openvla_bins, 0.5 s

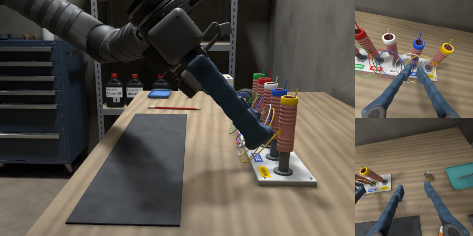R 90 7 432, 64 75 17, -4 26 -97, 60. L 141 5 674, 74 66 14, -5 26 -96, 15. Camera 270, 0 -97 -26

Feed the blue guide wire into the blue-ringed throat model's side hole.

128 128 128 128 128 128 124 63 102 124 129 128 128 123
